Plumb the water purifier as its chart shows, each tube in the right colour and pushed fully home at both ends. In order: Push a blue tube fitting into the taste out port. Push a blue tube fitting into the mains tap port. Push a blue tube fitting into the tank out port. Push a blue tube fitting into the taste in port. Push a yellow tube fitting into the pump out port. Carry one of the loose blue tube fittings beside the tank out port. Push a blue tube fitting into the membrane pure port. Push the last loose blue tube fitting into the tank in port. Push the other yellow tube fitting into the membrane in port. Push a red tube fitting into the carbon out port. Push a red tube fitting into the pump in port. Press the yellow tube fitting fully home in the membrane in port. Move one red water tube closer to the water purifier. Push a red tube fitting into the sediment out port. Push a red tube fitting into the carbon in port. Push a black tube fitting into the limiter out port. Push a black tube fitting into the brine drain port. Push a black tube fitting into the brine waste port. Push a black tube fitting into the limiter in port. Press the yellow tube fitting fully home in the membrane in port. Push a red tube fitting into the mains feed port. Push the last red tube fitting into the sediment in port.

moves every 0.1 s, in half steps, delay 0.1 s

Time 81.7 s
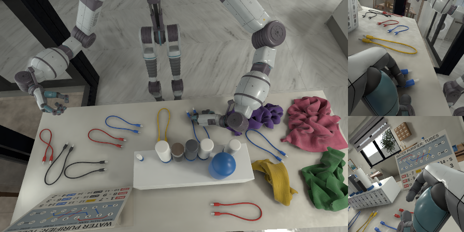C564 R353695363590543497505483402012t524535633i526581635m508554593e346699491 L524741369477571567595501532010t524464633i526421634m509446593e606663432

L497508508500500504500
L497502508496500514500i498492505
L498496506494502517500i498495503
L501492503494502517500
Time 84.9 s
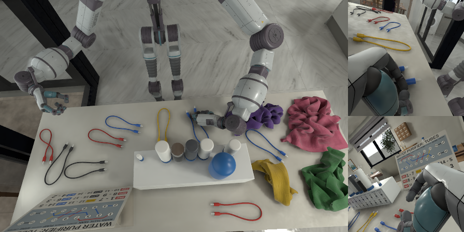C564 R353695363590543497505482402012t524535633i526581635m508554593e346699491 L525742370485571569598500521000t524454633i528433636m509446592e603664429

Lt500496500
Lt500496500i500504499
Lt500495500
Lt500495499
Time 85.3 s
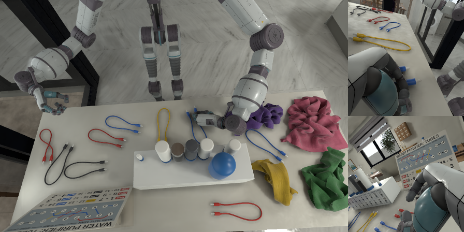C564 R353695363590543497505482402012t524535633i526581635m508554593e346699491 L525742370485571569598500521000t524451634i528435636m509446592e603664429

Lt500494499
Lt501498498i501502498
Lt502492495i502508495m500500498
Lt503485490i503515490m500500496
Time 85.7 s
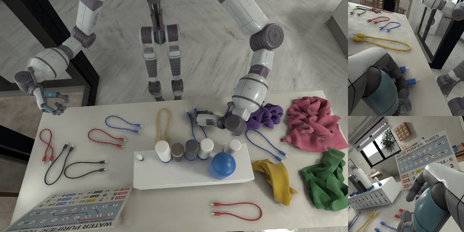C564 R353695363590543497505482402012t524535633i526581635m508554593e346699491 L525742370485571569598500521000t524450634i528435636m509446592e603664429

Lt504478486i504521485
Lt504478486i504521485m500500496
Lm500500496
Lt505478486i504520486m500500496
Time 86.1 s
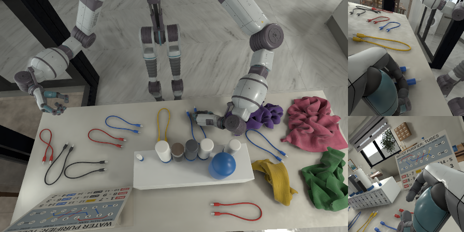C564 R353695363590543497505482402012t524535633i526581635m508554593e346699491 L525742371485571569598500521000t523449633i528436635m509446588e603664429

Lm500500496
Lm500500496
Lm500500496
Lm500500496
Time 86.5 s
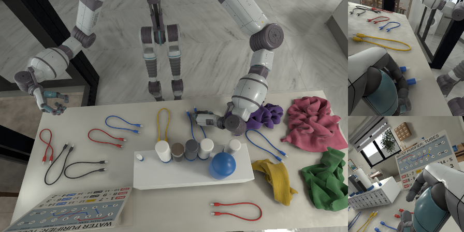C564 R353695363590543497505482402012t524535633i526581635m508554593e346699491 L525742371485571569598500521000t523449633i528436635m509446582e603664429

Lm500499497
hold
Lm500499499
hold
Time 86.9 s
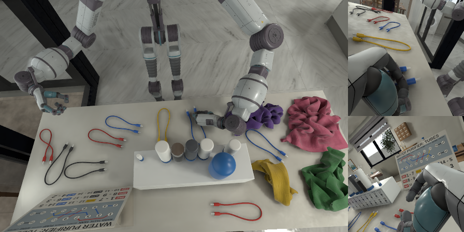C564 R353695363590543497505482402012t524535633i526581635m508554593e346699491 L525742371485571569598500521000t523449633i528436635m509444579e603664429

hold
hold
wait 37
L502494501
L502488501e507488497
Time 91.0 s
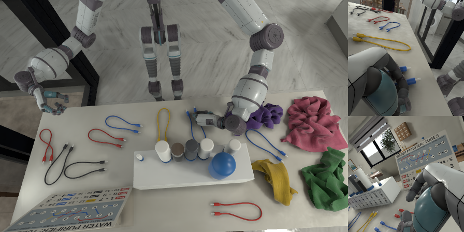C564 R353695363590543497505482402012t524535633i526581635m508554593e346699491 L525741371486571569598500521000t523449633i528436635m509444579e604664429

L500482500
L498482499
L499490502
hold
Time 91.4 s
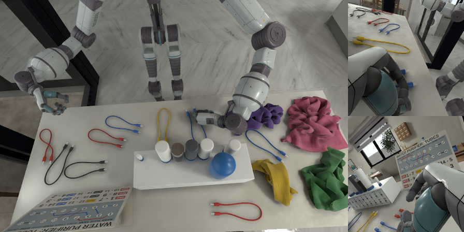C564 R353695363590543497505482402012t524535633i526581635m508554593e346699491 L525738371485571569598500521000t523449633i528436635m509444579e605662429

hold
Lt502491495i501507496m500499497
Lt502494496i501504497
Lt501496497i501502498m500499497
Lm500499497
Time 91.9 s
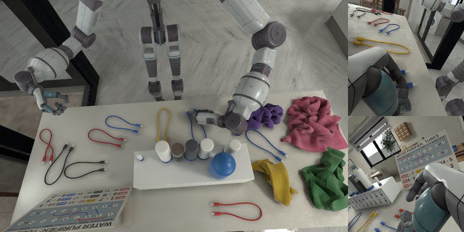C564 R353695363590543497505482402012t524535633i526581635m508554593e346699491 L525738371485571569598500521000t523450633i528436635m509443576e605662429

L501498498t501498498i501501499
L500488493t501503499i500496500m500501502
L496476483t500512501i499488501m500503509
L492472469502498501500t500517503i498483501m500504514
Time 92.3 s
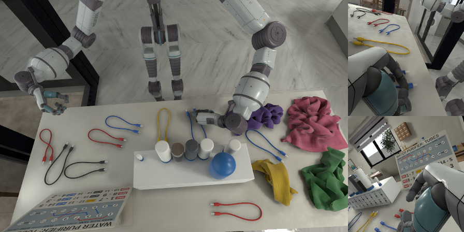C564 R353695363590543497505482402012t524535633i526581635m508554593e346699491 L525736370485571569598500521000t524451632i529432635m509444576e605661428

L490476456t500513501i498487501m500501510
L490480456502498501500m500500508
L491484463500498500500t500501499i499499500m500499506
L495492482
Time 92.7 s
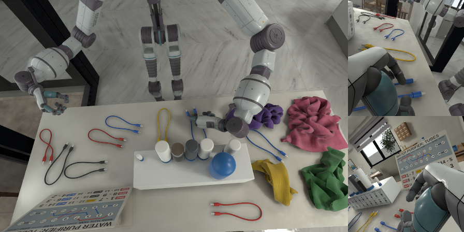C564 R353695363590543497505482402012t524535633i526581635m508554593e346699491 L523732362484570569597500522014t524466634i527417636m509446588e602661424

L499496494
Li500501500
L500500500t501499500
hold
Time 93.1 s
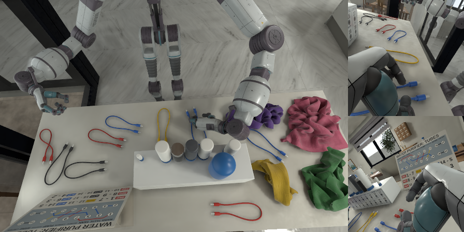C564 R353695363590543497505482402012t524535633i526581635m508554593e346699491 L523731360484571569597500523013t524465633i526418636m509446593e601661422

Li500501499
Lt500499500
L498500499
hold
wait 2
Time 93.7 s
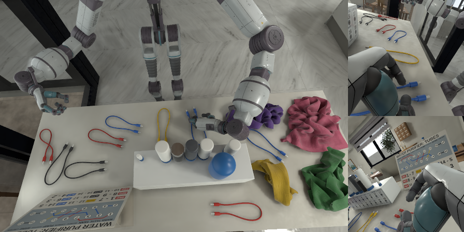C564 R353695363590543497505482402012t524535633i526581635m508554593e346699491 L522731359484571569597500523012t524464633i526419635m509446593e600661422

L498508518498498506500
L496516536497496512500
L496524550496494517500e525514550
L495524549495494518500e524514548
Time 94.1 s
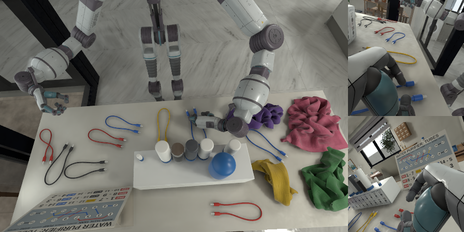C564 R353695363590543497505482402012t524535633i526581635m508554593e346699491 L521734365477570567597508525012t524464633i526419635m509446593e603663428

L496530540497494515500e513516539
L494532525499496509500
L498526511
L501522503
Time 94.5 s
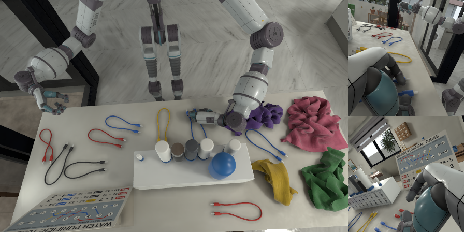C564 R353695363590543497505482402012t524535633i526581635m508554593e346699491 L520740372470570565595515527012t524464633i526419635m509446593e605666434

L506514502501506498500
L512508503502510494500
L511506502503508485500
L504510500504502479500
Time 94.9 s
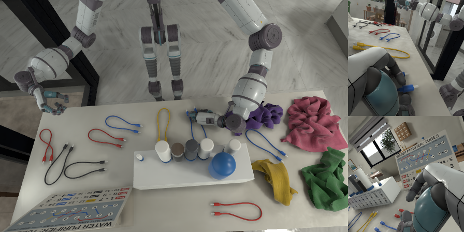C564 R353695363590543497505482402012t524535633i526581635m508554593e346699491 L522742372477570567597510523011t525464633i526419635m509446593e604666432

L500508500504500483500
L499506502503500488500t499501500
Li499500501m500500501
hold
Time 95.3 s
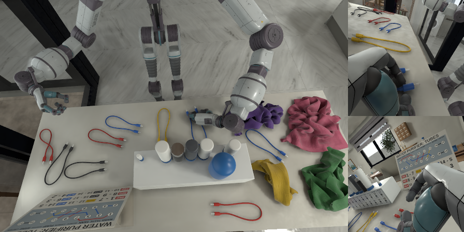C564 R353695363590543497505482402012t524535633i526581635m508554593e346699491 L522742372484571569597500523011t524464633i526419635m509446592e604665430

hold
Lt499501501i500501500
Lt499499501i500503500
L497504501t500496500i500501499
L494504501t500496500m500500501
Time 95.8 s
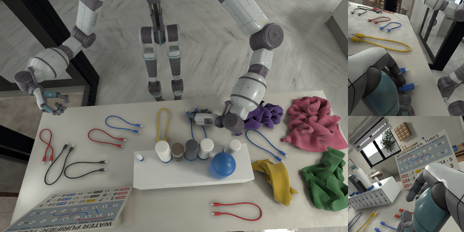C564 R353695363590543497505482402012t524535633i526581635m508554593e346699491 L522742372484571569597500523011t524464633i526419636m509446592e604665430

L492504502
hold
L493502500t499498500
L491502499
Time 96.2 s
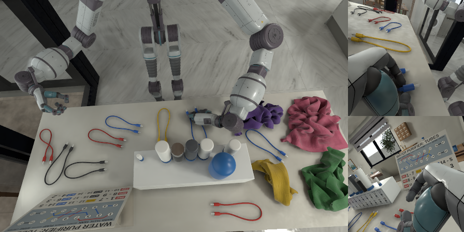C564 R353695363590543497505482402012t524535633i526581635m508554593e346699491 L522742372484571569597500524007t525461633i526420635m509446592e603665430

hold
Lt500497500
hold
hold
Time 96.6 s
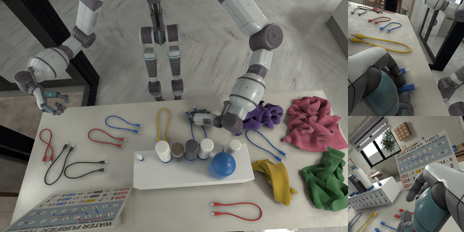C564 R353695363590543497505482402012t524535633i526581635m508554593e346699491 L521742372484571569597500524005t525458633i526420635m509446592e603665430

Lt500498500
Lt500498500
hold
Lt499498500
Lt499497500
hold
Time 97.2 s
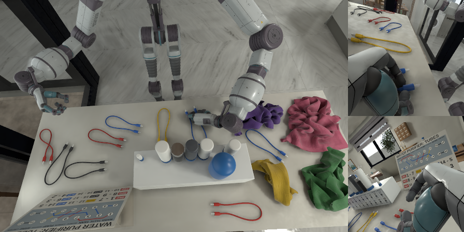C564 R353695363590543497505482402012t524535633i526581635m508554593e346699491 L521742372483571569597500524002t525455633i526420635m509446592e603665430

L497502501t500498500
L493502500t500498500
L493500500t500498500
Lt500498500
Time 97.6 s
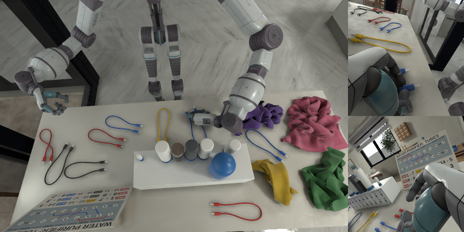C564 R353695363590543497505482402012t524535633i526581635m508554593e346699491 L520742372483571569597500524000t525452633i526420635m509446592e603665430

Lt500497500
L498502499
Lt500499498i500503499m500499500
Lt501491494i502511496m500500498
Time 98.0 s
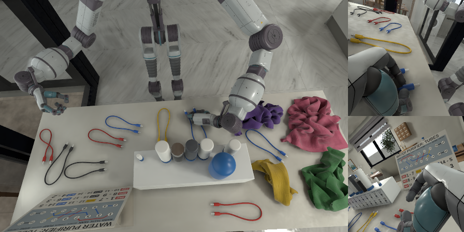C564 R353695363590543497505482402012t524535633i526581635m508554593e346699491 L520742372483571569597500523000t525450634i526419635m509446592e603665430

Lt503483489i504519491m500500496
Lt503481488i504520490m500500496
Lm500500496
Lt502483490i502517492m500500496
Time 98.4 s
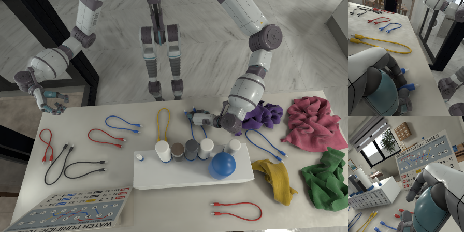C564 R353695363590543497505482402012t524535633i526581635m508554593e346699491 L520742372483571569597500523000t525450633i527422635m509446589e603665429

L500492500t502487493i501513494m500500496
L500476500t501491495i501509496m500500496
L500456500m500500496e517476499
L499436502m500500496
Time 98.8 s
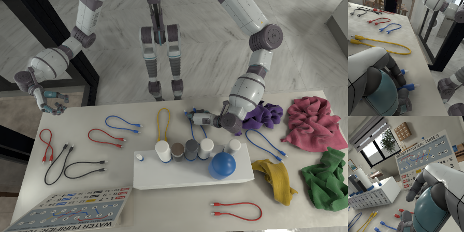C564 R353695363590543497505482402012t524535633i526581635m508554593e346699491 L520740372483571569597500523000t524450633i526422635m509446584e603665430

L501418503
L502404501i502510496m500499498
L502396501t502488493i502512494e528458501
L500392500t502486492i502514493m500499499e527454498
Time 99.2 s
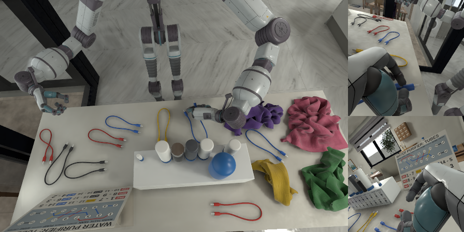C564 R353695363590543497505482402012t524535633i526581635m508554593e346699491 L520721372483571568597500524000t524450633i527422635m509445579e611655431

L500392500t503484490i503516492
L499392502502502501500t503482489i503518491
L501392503t504480487i504520489
L502394501e517460496
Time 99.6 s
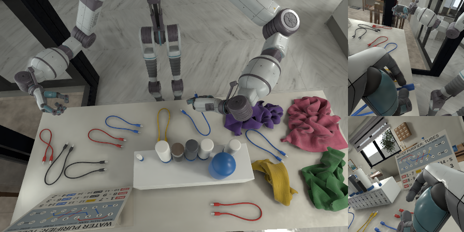C564 R353695363590543497505482402012t524535633i526581635m508554593e346699491 L520700372484571568597500523000t524450633i526422635m509444579e615648431

L502394501e516458494
L500392500
L499394502
L500392500
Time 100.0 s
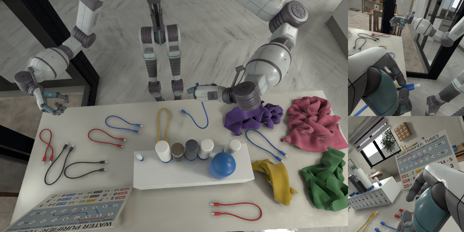C564 R353695363590543497505483402012t524535633i526581635m508554593e346699491 L520677372484571569597500523000t524450633i526422635m509444579e618640430

L500398500e505464489
L500406500e505464489
L500422500t503481488i504519490
L499442502t503484491i503516492m500500499
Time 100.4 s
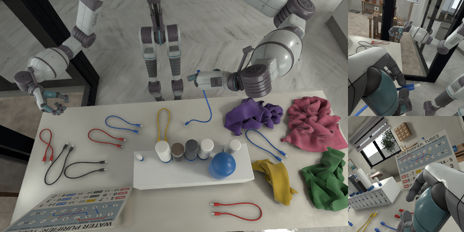C564 R353695363590543497505482402012t524535633i526581635m508554593e346698491 L520655372483571568597500523000t524450633i526422635m509444579e620632428

L500462500t502485491
L500482500t502487492i502514493
Lt503486492
L500500500m500500501
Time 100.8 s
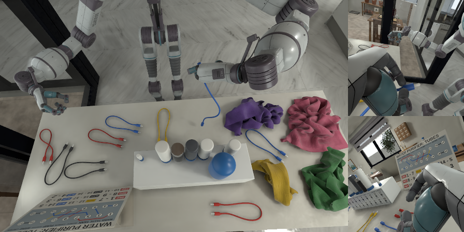C564 R353695363590543497505482402012t524535633i526581635m508554593e346699491 L520646372483571569597500523000t524450633i526422635m509444578e620630427

Li502515493
hold
hold
hold
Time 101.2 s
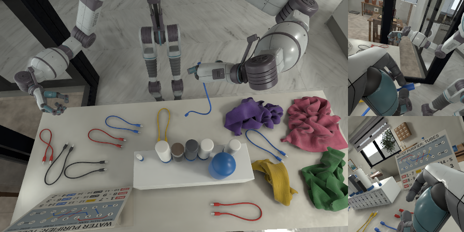C564 R353695363590543497505482402012t524535633i526581635m508554593e346699491 L520646372483570569597500523000t524450633i526422635m509444579e620630427

hold
hold
hold
hold
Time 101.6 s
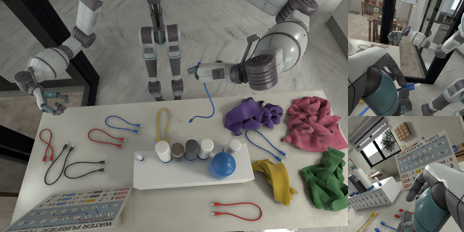C564 R353695363590543497505482402012t524535633i526581635m508554593e346699491 L520646372483570569597500523000t524450633i526422635m509444579e620630427

hold
Lt502485491
hold
Lt502484490i503515492
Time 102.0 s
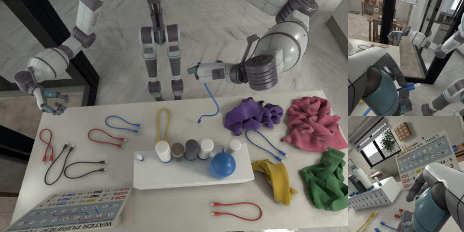C564 R353695363590543497505482402012t524535633i526581635m508554593e346699491 L520646372483570569597500523000t524450633i526423635m509444579e620630427

hold
Lt503483490i503516492
hold
Lt503482489i503517491
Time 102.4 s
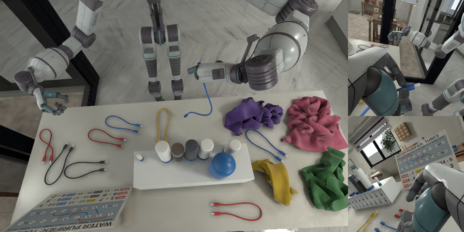C564 R353695363590543497505482402012t524535633i526581635m508554593e346699491 L520646372483570569597500523000t524450633i526423635m509444579e620630427

hold
hold
hold
hold
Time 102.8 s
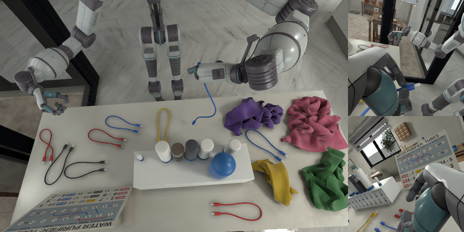C564 R353695363590543497505482402012t524535633i526581635m508554593e346699491 L520646372483570569597500523000t524450633i526423635m509444579e620630427

hold
hold
hold
hold
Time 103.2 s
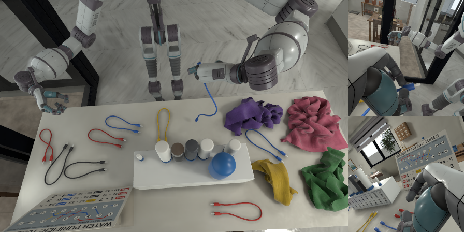C564 R353695363590543497505482402012t524535633i526581635m508554593e346699491 L520646372483570569597500523000t524450633i526423635m509444579e620630427

hold
hold
hold
hold
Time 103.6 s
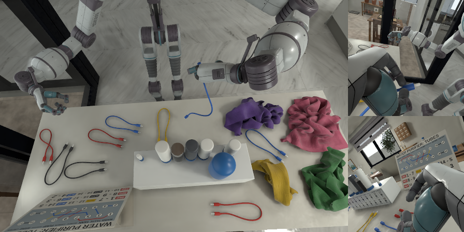C564 R353695363590543497505482402012t524535633i526581635m508554593e346699491 L520646372483570569597500523000t524450633i526422635m509444579e620630427

hold
hold
hold
hold
